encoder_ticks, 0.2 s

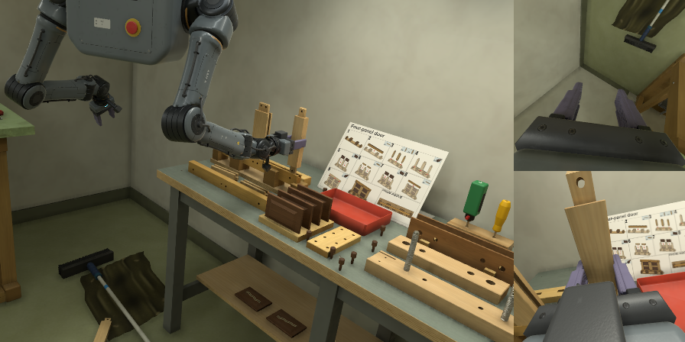R joints -39 -1 19 111 14 14 15, 342 -480 1020, 88 -48 0, -48 -88 0, 46. L joints -17 21 2 109 -2 -57 82, 455 394 927, 57 23 -79, -79 41 -45, 58. Torso joints 666. Base. Camera -1200 -713 1452, 91 22 -34, 27 -95 12
1601,2034,2261,3314,2202,2206,2213,46,1850,2285,2071,3284,2022,1395,2984,58,666,0,0,2048

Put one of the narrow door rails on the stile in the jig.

1606,2034,2260,3301,2203,2214,2213,36,1850,2285,2071,3283,2022,1395,2984,58,666,0,0,2048
